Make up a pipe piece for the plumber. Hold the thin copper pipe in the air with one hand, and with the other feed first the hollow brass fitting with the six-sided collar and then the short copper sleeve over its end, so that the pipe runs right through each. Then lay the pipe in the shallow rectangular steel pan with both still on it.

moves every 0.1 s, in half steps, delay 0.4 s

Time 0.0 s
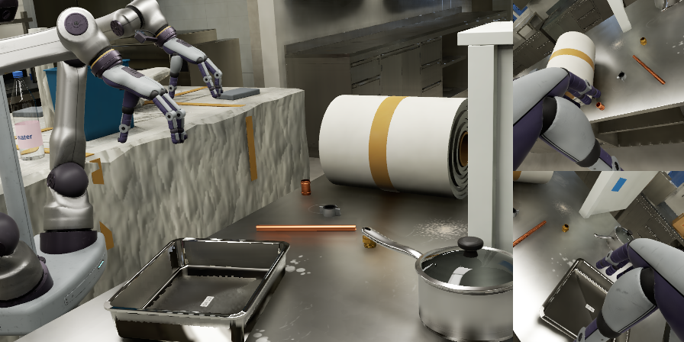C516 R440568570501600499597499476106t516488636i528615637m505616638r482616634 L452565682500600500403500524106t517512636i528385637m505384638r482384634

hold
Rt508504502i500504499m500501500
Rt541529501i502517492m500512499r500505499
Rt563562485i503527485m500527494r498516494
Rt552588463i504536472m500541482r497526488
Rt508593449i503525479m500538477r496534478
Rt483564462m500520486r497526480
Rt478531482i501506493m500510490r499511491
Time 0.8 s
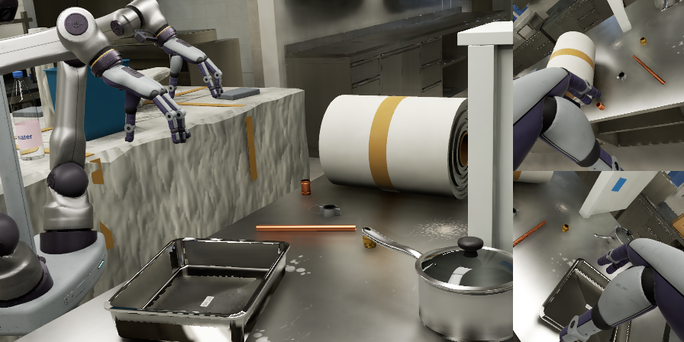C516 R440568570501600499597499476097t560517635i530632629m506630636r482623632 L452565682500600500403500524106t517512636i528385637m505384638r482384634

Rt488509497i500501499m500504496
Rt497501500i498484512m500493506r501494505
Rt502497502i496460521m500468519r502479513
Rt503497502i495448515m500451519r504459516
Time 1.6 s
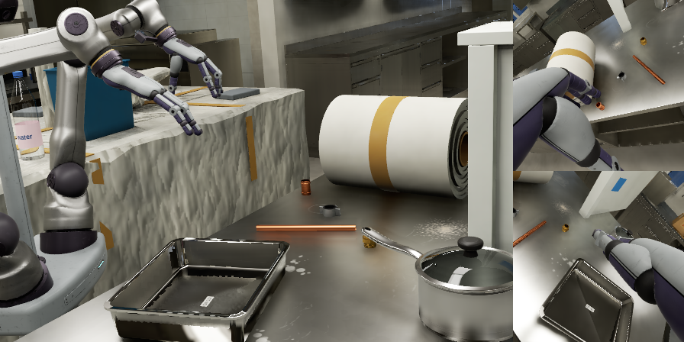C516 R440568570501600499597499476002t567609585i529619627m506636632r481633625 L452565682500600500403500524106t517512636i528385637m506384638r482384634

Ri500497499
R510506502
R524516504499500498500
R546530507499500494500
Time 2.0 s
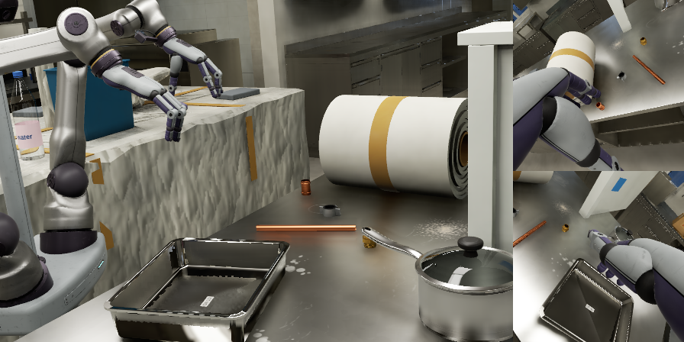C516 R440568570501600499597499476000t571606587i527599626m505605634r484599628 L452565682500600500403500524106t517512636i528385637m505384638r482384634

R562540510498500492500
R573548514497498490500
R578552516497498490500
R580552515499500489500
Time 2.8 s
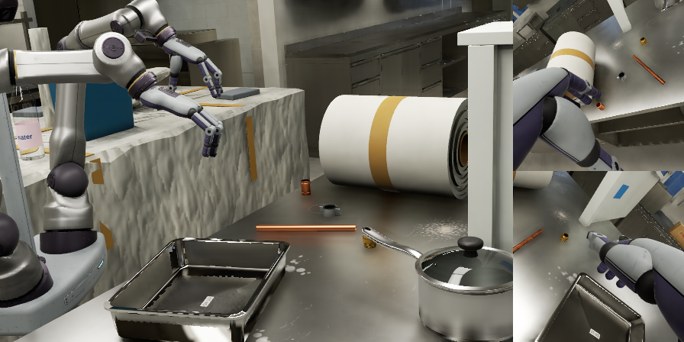C516 R461581574508600498597492477000t571605588i527598626m505603633r484596627 L452565682500600500403500524106t517512636i528385637m505384638r482384634

R582554514499500489500
R582552514497500490500
R582552514497498488500
R583552516498498487500
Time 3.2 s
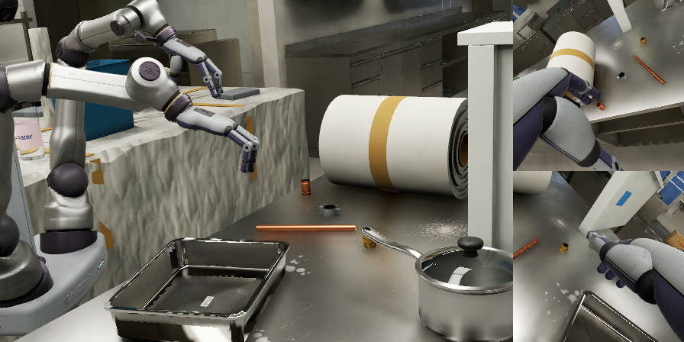C516 R479592577516599496596484478000t571605588i527598626m505603633r484596627 L452565682500600500403500524106t517512636i528385637m505384638r482384634

R585552515498500487500
R582550514498500487500
R585552515498498487500
R584552513498498487500
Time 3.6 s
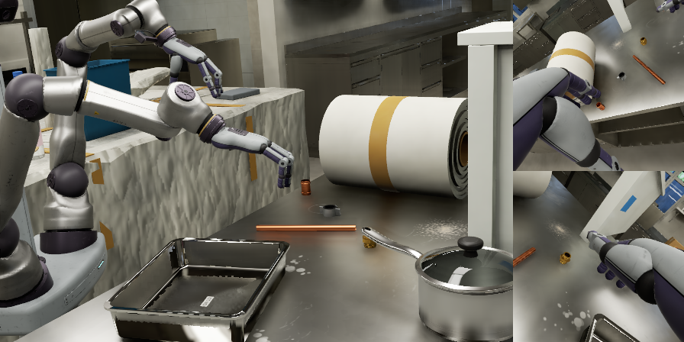C516 R500605581523597495595476480000t571605588i527598626m506603633r484596627 L452565682500600500403500524106t517512636i528385637m505384638r482384634

R585552515498500487500
R584550513497500488500
R585550515497498488500
R582550514498500487500
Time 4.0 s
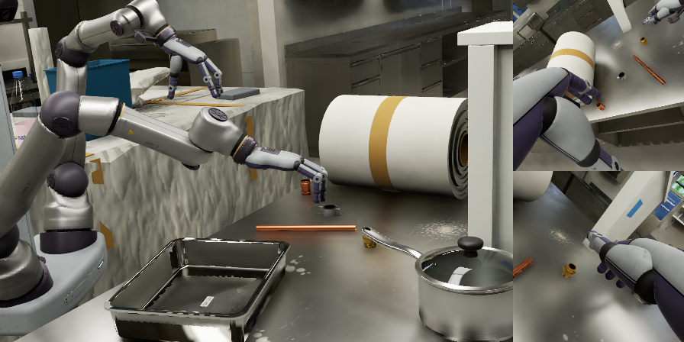C516 R515615584530595494593469481000t571605588i527598626m506603633r484596627 L452565682500600500403500524106t517512636i528385637m505384638r482384634

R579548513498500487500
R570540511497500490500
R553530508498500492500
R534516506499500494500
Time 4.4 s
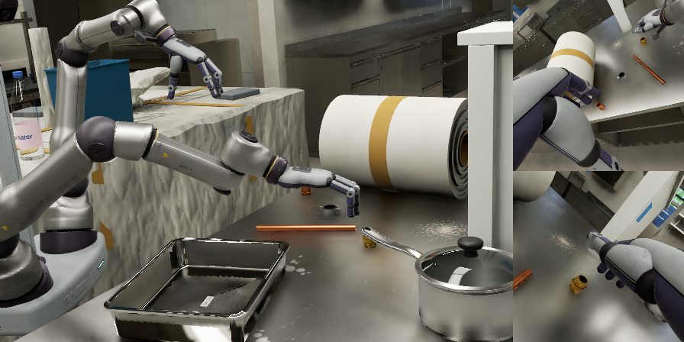C516 R535628587538592492591462482000t571605588i527598626m506603633r484596627 L452565682500600500403500524106t517512636i528385637m506384638r482384634

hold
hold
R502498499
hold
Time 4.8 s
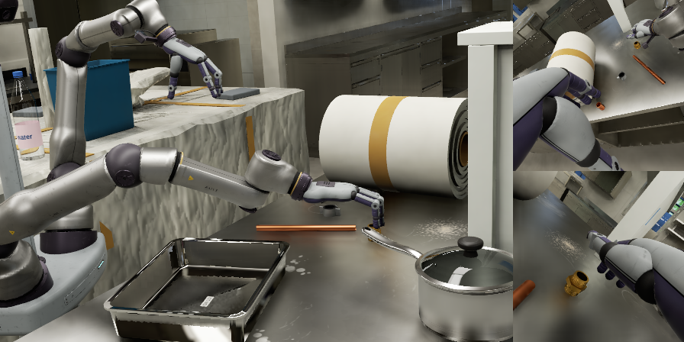C516 R546635589542591492589458482000t571605588i527598626m506603633r484596627 L452565682500600500403500524106t517512636i528385637m506384638r482384634

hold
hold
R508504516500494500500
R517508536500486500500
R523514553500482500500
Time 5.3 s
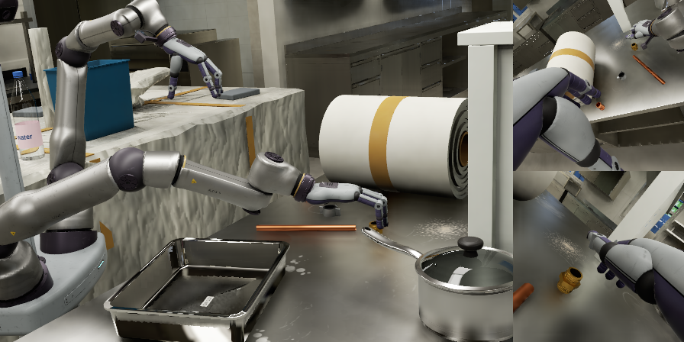C516 R547635589543590491588457482000t571605588i527598626m505603633r484596627 L452565682500600500403500524106t517512636i528385637m505384638r482384634

R524520555499482498500
R518528538499488498500
R508534512
R500536500500498500500
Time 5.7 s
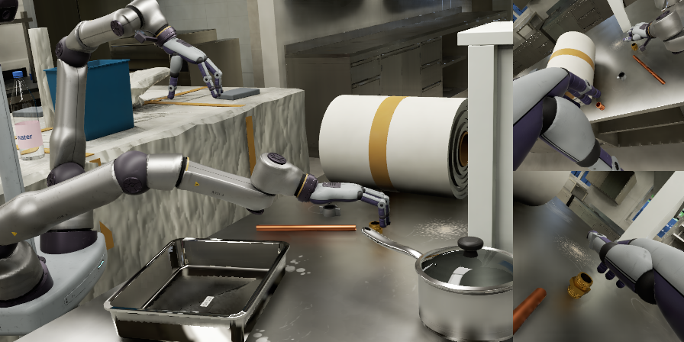C516 R550636596543590495590457490000t571605588i527598626m505603633r484596627 L452565682500600500403500524106t517512636i528385637m505384638r482384634

R497536499
R483520501501500502500
R465506501502500504500
R453498500502500504500
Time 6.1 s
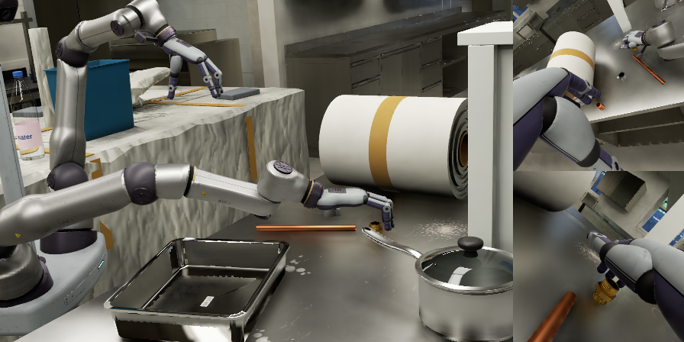C516 R552643601544590497590456495000t571605588i527598626m505603633r484596627 L452565682500600500403500524106t517512636i528385637m505384638r482384634

R448500503501500506500
R444496503502500508500
R445496502502500508500
R445496502502500508500
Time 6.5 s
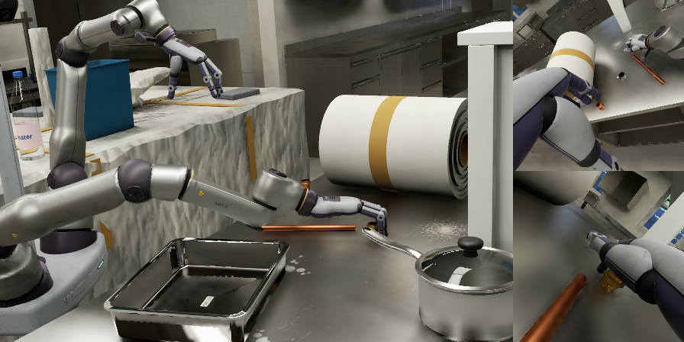C516 R548646601542591497590458495000t571605588i527598626m505603633r484596627 L452565682500600499403500524106t517512636i528385637m505384638r482384634

R446498504500500509500
R446496504500498509500
R446498504502498508500
R447498501502500508500
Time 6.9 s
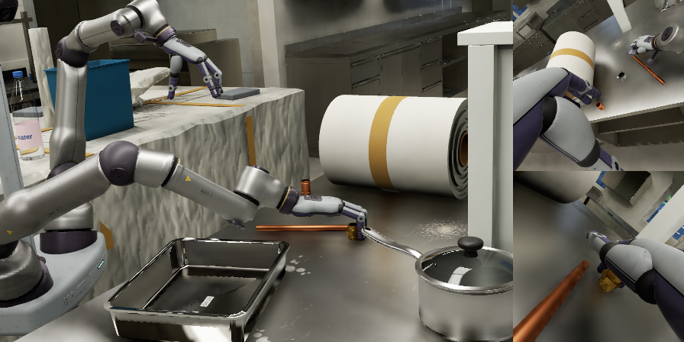C516 R534645602538593498592462495000t571605588i527598626m505603633r484596627 L452565682500600499403500524106t517512636i528385637m506384638r482384634

R447498501500500509500
R446496504500500509500
R446496504500500509500
R448496503502500508500
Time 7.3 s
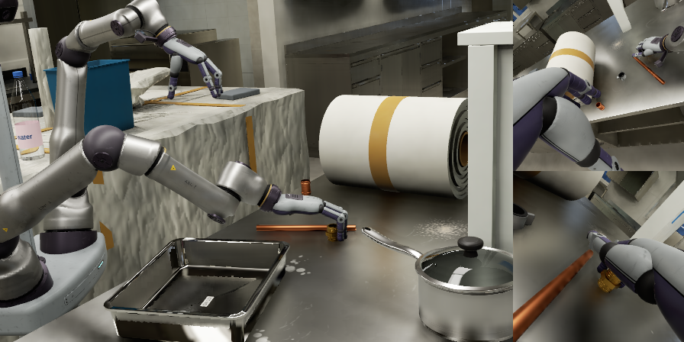C516 R524645602533594498594467495000t571605588i527598626m505603633r484596627 L452565682500600499403500524106t517512636i528385637m506384638r482384634

R448496503501500506500
R446498504499500507500
R448498503500500509500
R459496502500500509500
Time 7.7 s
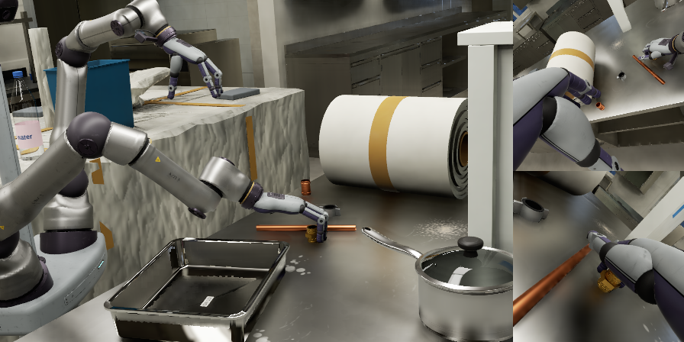C516 R512644603528596498596472495000t571605588i527598626m505603633r484596627 L452565682500600499403500524106t517512636i528385637m506384638r482384634

R470496501500500509500
R477498502502500508500
R480496501502500508500
R498484501
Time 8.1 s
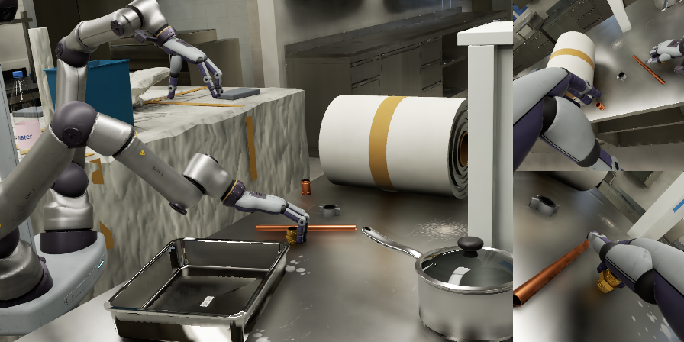C516 R501644603523597499597477495000t571605588i527598626m505603633r484596627 L452565682500600499403500524106t517512636i528385637m506384638r482384634

R515466499
R524442500
R523426498
R518432500
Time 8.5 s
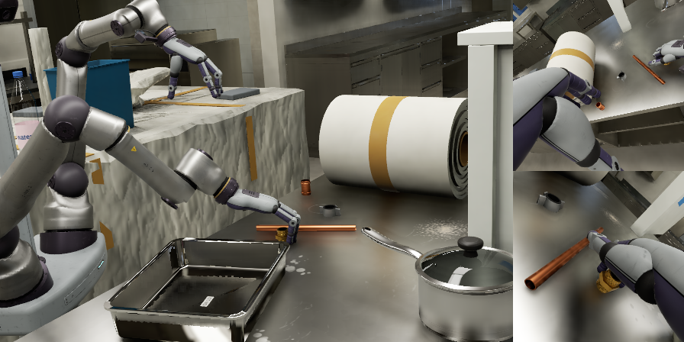C516 R496642604518598499598482495000t571605588i527598626m506603633r484596627 L452565682500600500403500524106t517512636i528385637m505384638r482384634

R511448499
R504472500
hold
hold
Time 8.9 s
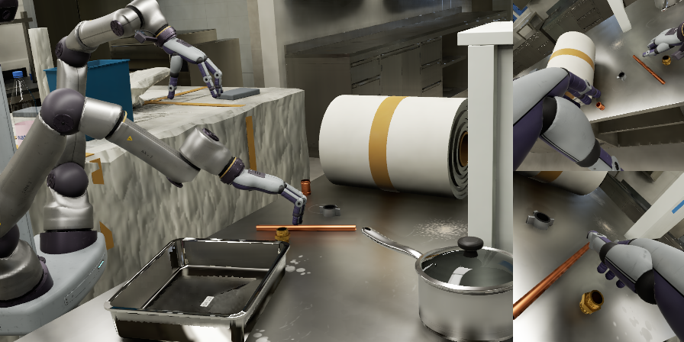C516 R501630604517598500598483495000t571605588i527598626m506603633r484596627 L452565682500600500403500524106t517512636i528385637m505384638r482384634

hold
R499500494498498501500 L508510485500502500500t500498501i500503501m500503500r500503500
R498496487 L519524466500504500500t500492501i499508501m500508500r501508500
R499494479500496500500 L532540447500506500500t500489501i499511501m500512500r501512500
R497492475500494500500 L540548434500508500500t500487500i499511500m500512500r501512500
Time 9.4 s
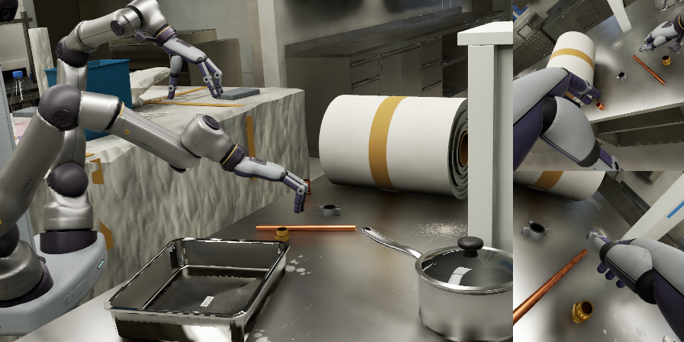C516 R502625604517598499598483495000t571605588i527598626m505603633r484596627 L452565682500600500403500524106t517512636i528385637m506384638r482384634

R496490464501492502500 L546554425500510500500t500489500i499509499m500512500r501512500
R494486461501490502500 L547556422500510500500t500489500i499509500m500512500r501512500
R494486454500490500500 L548556419499512498500t500487500i499510500m500512500r501512500
R493486452500490500500 L545554423499510498500i499511500m500506500r501510500
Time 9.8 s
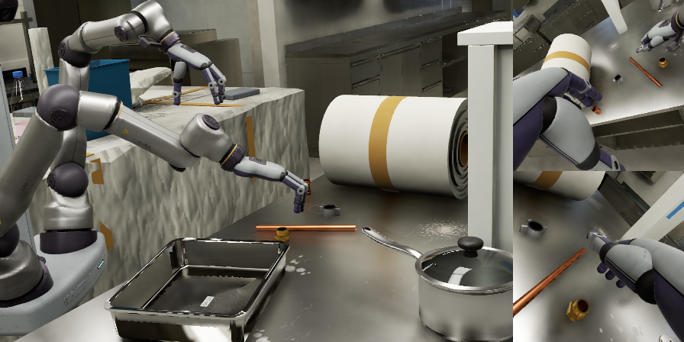C516 R501624601517599499598483497000t571605588i527598626m505603633r484596627 L456570675500600500404500527095t517504637i528393639m505392638r483392634

R494486450499490503500 L547556422499510498500t500497500i499508500m500505500r500505500
R495486452499490503500 L547558422500510500500t500498500m500504500r500502500
R494486454499490503500 L546556425500510500500t500498500m500502500r500501500
R493486452499490503500 L547556422499510498500t500491499i500504499m500503499
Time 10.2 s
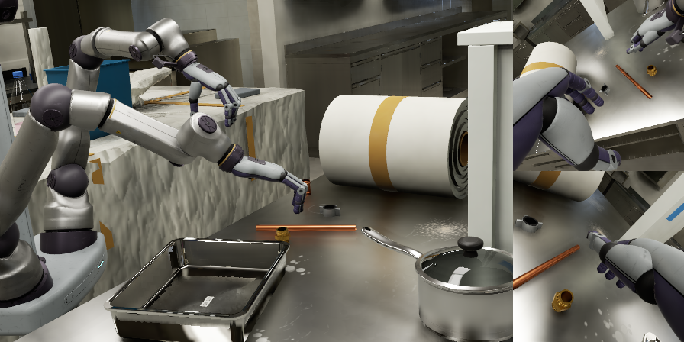C516 R500621593517599500599483503000t571605588i527598626m506603633r484596627 L466582659500600500406500534066t517489637i526406638m506408638r485408634

R493486452499488503500 L549556421497510499500t499500500i500501500m500501500
R493486452500488500500 L547554422497510499500t500501500
R494488456500490500500 L547556422499510498500
R495488458499490503500 L545554423499510498500t500501500
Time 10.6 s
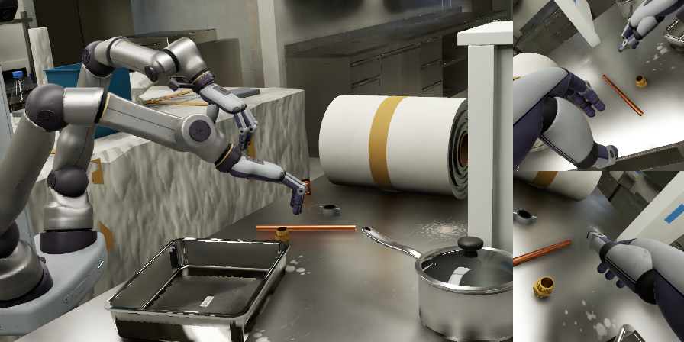C516 R499618581515599502598485512000t571605588i527598626m506603633r484596627 L478596640499600501409499542053t517483637i526414638m506413638r485413634

R496490464499492503500 L547556422500510500500
R495490471501494502500 L546554425499510498500
R497492479500494500500 L547558427499510498500
R499496483 L544560435499508498500
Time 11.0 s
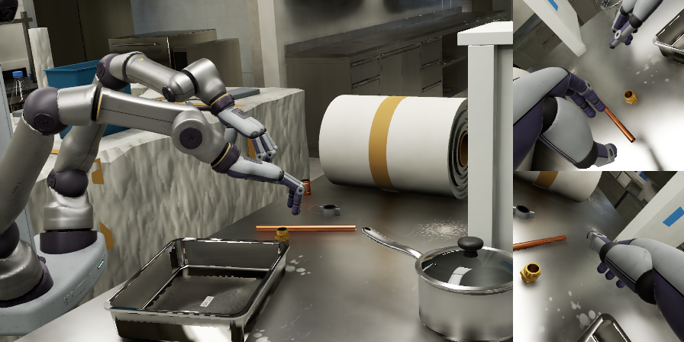C516 R497615571515599503597485520000t571605588i527598626m505603633r484596627 L488608622500600500413500549051t517482637i526415638m505414638r485414634

L535552457
L524542475
L512522492
L504508498
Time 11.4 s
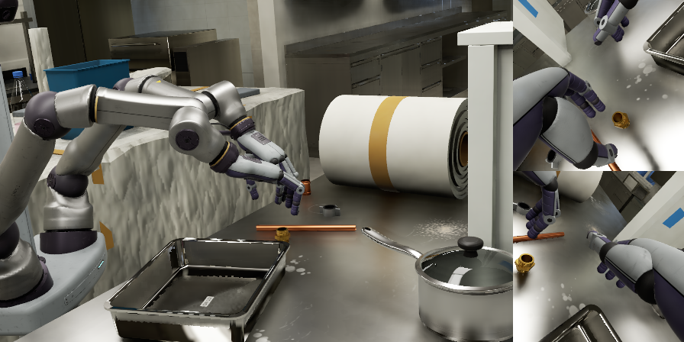C516 R496613565514599503596486525000t571605588i527598626m505603633r484596627 L498620606499600500417499555052t516483637i526415638m506414638r485414634

hold
hold
L501518502
L500536504
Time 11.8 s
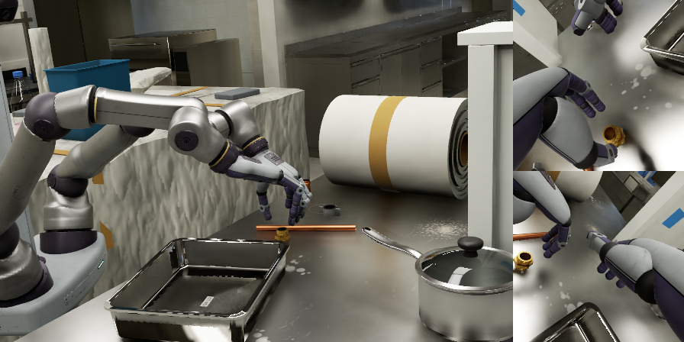C516 R496613564514599503596486525000t571605588i527598626m506603633r484596627 L503628601500600500417500556052t516483637i526415638m506414638r485414634

L500540504
L499536503
L500536500
L500532500
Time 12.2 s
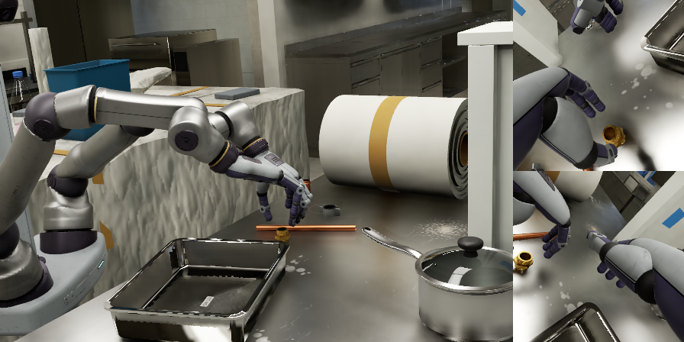C516 R496613564514599503596486525000t571605588i527598626m505603633r484596627 L503630602500600500417500556052t516483637i526415638m506414638r485414634

L500520500
hold
L500500500
Lt500497500i500504500m500503500r500503500
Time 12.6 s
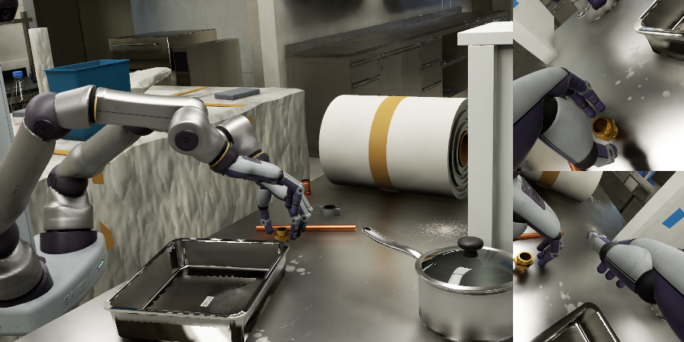C516 R496613564514599503596486525000t571605588i527598626m506603633r484596627 L503637602500600500417500556052t516483637i526415638m506414638r485414634

Lt500495500i499506500m500505500r500505500
Li499506500m500505500r500505500
Lt500496500i499506500m500505500r500505500
Lt500496500i499507500m500505500r500506500
Lt500496500i499507500m500505500r500506500
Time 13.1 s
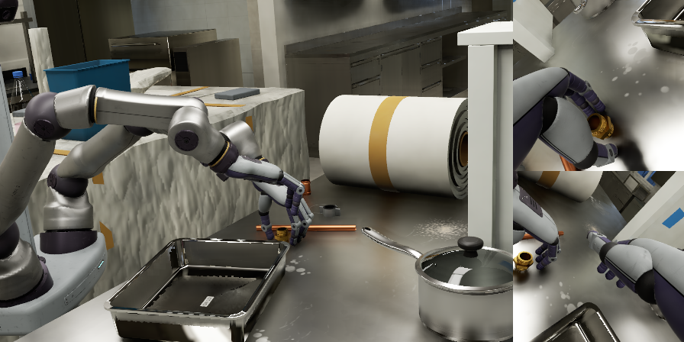C516 R496613564514599503596486525000t571605588i527598626m506603633r484596627 L503640602500600500417500556048t517481637i525417638m506416638r485415634

Lt500496500i499507500m500505500r500506500
Lt500496500i499507500m500505500r500506500
Lt500501500i500501499m500505500r500506500
Lt500501500i500500499m500505500r500506500
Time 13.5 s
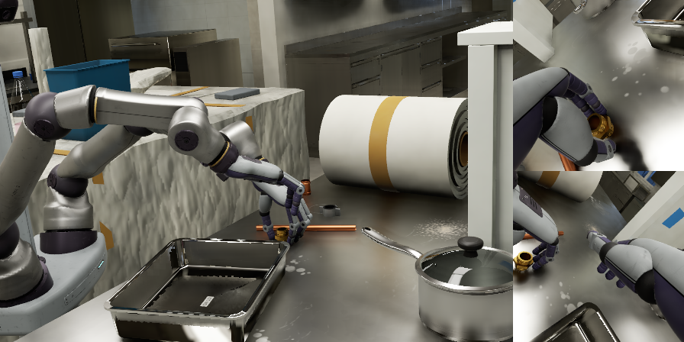C516 R496613564514599503596486525000t571605588i527598626m506603633r484596627 L503640602500600500417500556037t517477637i525425638m505422638r486421634

Lm500505500r500506500
Lm500506500r500506500
Lt500494499i500502499m500501499r500502500
Lt501486497i500506498m500501498
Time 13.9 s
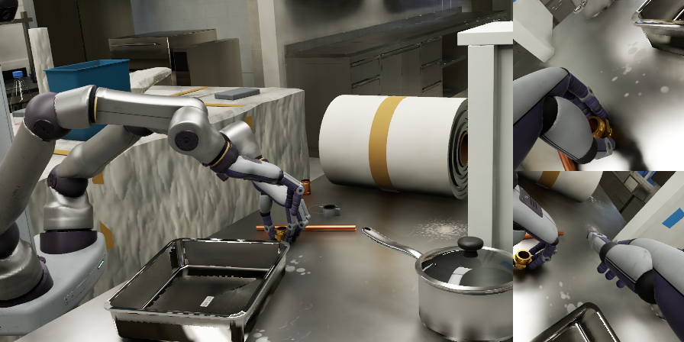C516 R496613564514599503596486525000t571605588i527598626m506603633r484596627 L503640602500600500417500556028t517474637i524431639m506429638r486429634

Lt501480496i499509498m500503498
Li499508498m500507497
Lt500491498i500506499r500501500
hold
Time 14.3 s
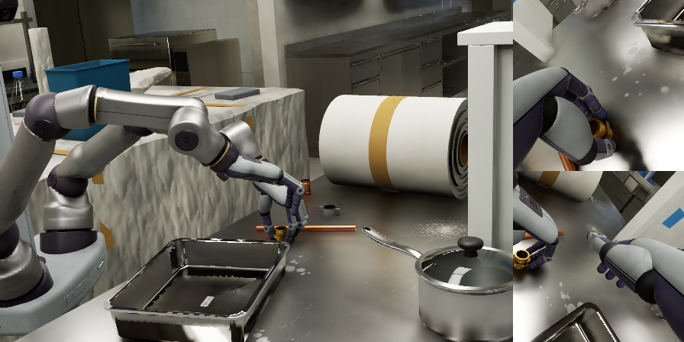C516 R496613564514599503596486525000t571605588i527598626m506603633r484596627 L503640602500600500417500556028t517475637i524431638m506433638r487436634

hold
Rt502498501i500501501m500499500 Lt500490498m500506498
Rt511478515i500505507m500488499r501494500
Rt506443536i501511511m500465495r502474497
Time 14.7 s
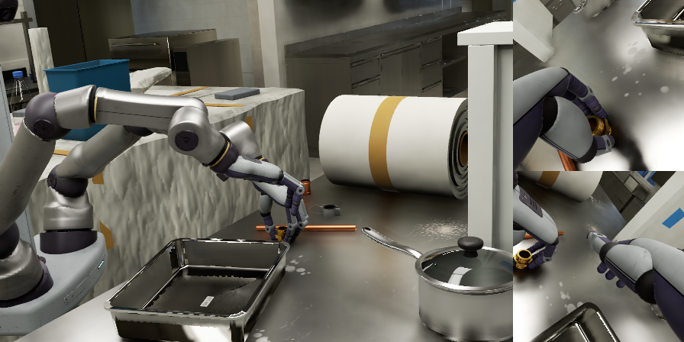C516 R496613564514599503596486525000t571605588i527598626m506603633r484596627 L503640602500600500417500556023t517470637i524432637m505430638r487436634

Rt476414545i501514509m500449480r504452483
Rt438409531m500451469r504450470
Rt443439512m500473478r503464468
Rt471471499m500491489
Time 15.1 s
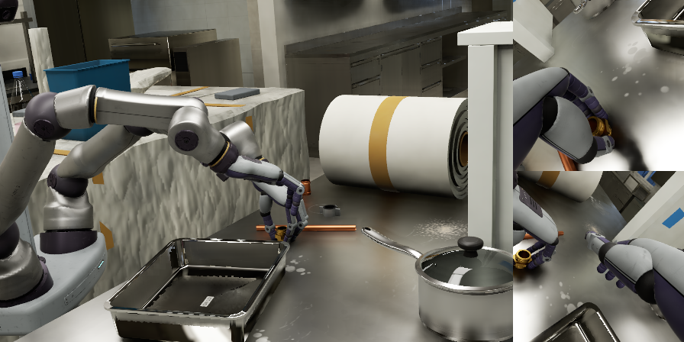C516 R496613564514599503596486525000t579591598i527602631m506594633r484592627 L503640602500600500417500556023t517472637i524433638m506431638r487436634

Rt488489497m500495493r500494490
Rr500498495
Rt495505501i499495501 L500490500
Rt498511501i499489501 L498476501
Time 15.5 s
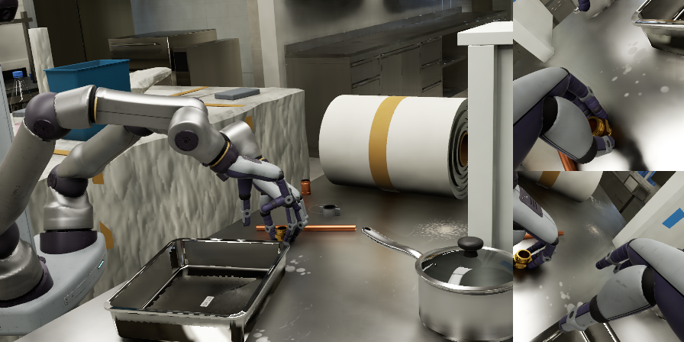C516 R496613564514599503596486525067t524494638i528614638m505540605r489534595 L503640602500600500417500556023t517472637i524433638m506431638r487436634

Rt500511500i499488500 L495452504
Rt500510500i499490500 L493428508498500501500
R501502506500496500500t500509499i499490497 L493414517492498502500t500488497i500506498
R507506519500492500500t500510494i499489489 L493416532483496501500t500486496m500507497
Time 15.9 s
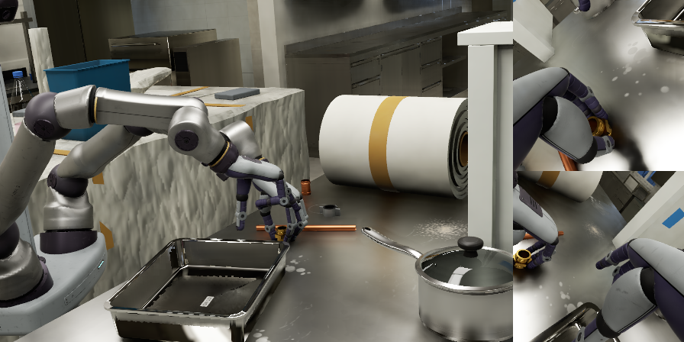C516 R496613564514599503596486525069t517489636i528613638m506536599r489531588 L503639602500600500417500556023t517472637i524433638m505431638r487436634

R514512538499486498500t500511486i499488482 L495424545474494501500t500484496i499508497
R519518558499478498500t500513481i499488480 L496432551469494504500m500508497
R522524569497472499500t500511485i499489487 L496440553467494505500
R526526576496470497500t500510490i499490494 L497440555466494503500
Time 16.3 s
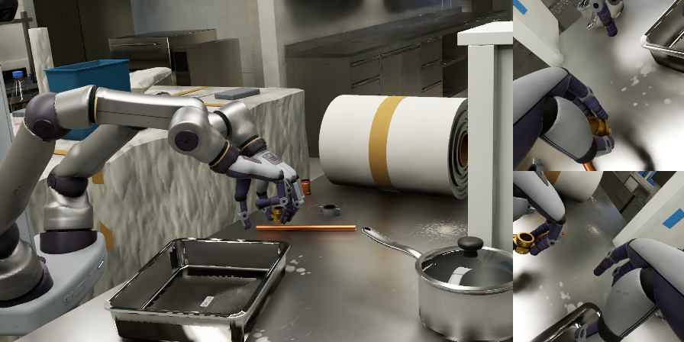C516 R496613565514599503595486526043t517506636i527595637m506536599r489531588 L501623605500600496417502555023t517471637i524433637m505431638r487436634

R527526580498468496500t500500499i500500498m500500499 L496440553468494502500
R526526578499468498500t500507498i499494497m500499496r500499497 L496442551469494504500
R526526578499470498500t500502499i500499499m500500499r500499500 L496442551467494505500
R524526577498470496500t500505498i499495498m500500499r500499499 L496442553466494503500
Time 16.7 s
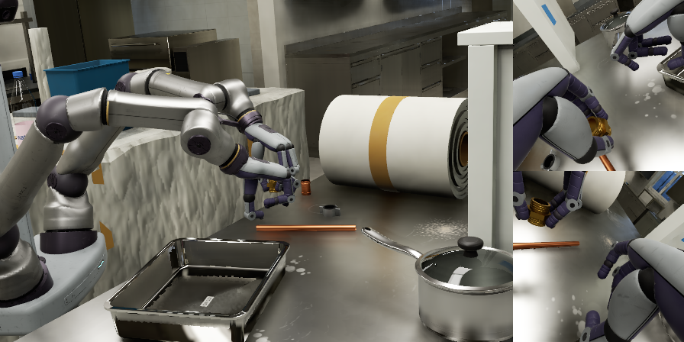C516 R500617576514599504591486540021t517521618i526581616m506536599r489531588 L500610613499597476414512550022t516471636i524434637m505431638r487436634

R525526579498470496500t501507498i500493497m500498495r500499495 L496444551469494504500
R526526578498470496500t500499500i500500501m500500501r500501501 L496446548470494503500
R525530575499472498500t499497499m500501503 L498454541473496504500
R523538567499476498500t499496500 L498466532479498503500
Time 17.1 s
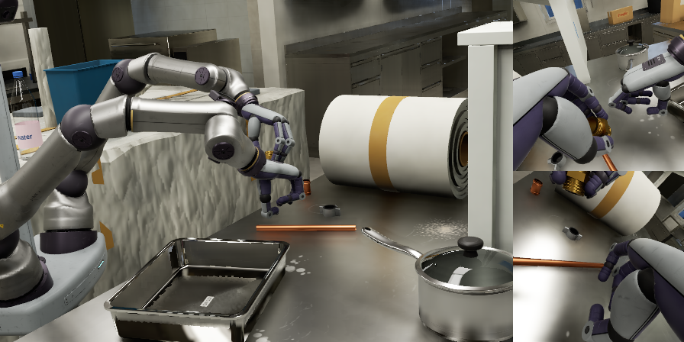C516 R507623596515599506576485563011t517527614i525575613m505536597r489530587 L499595625499586449412523541022t516471636i524434637m506431638r487436634

R521540552499482498500i500502501 L498480519487498502500
R513536532 L499492507
R506524513
R503512505
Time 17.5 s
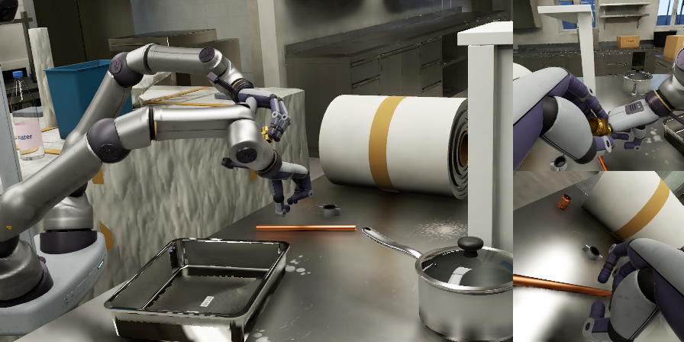C516 R511628611515599507562485577009t517529614i525573613m505536597r489530587 L498585633500575434410529532022t516471636i524434637m505431638r487436634

hold
L500498500
hold
R502506499496500502500
